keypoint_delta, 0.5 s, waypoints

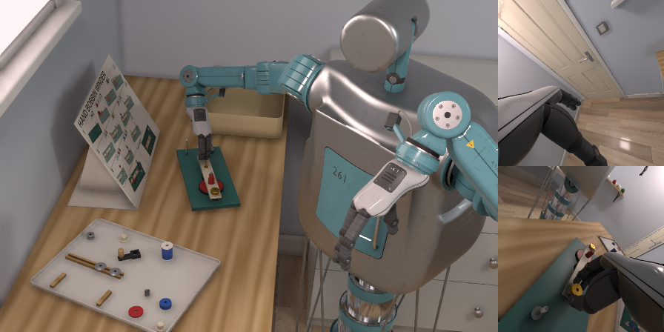R -83 1134 1779, -1 100 -1, 18 0 -98, 19, tips 15 29 124, 24 64 125, 6 63 125. L 214 684 839, 0 100 0, 76 0 65, 96, tips 15 12 123, 21 -106 124, 4 -106 125. Base. Camera 1188, 3 55 83, 100 -5 0

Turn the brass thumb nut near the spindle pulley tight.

R501499500528500474476501527t502514496i499494498m500495498 L501500500 B500500500
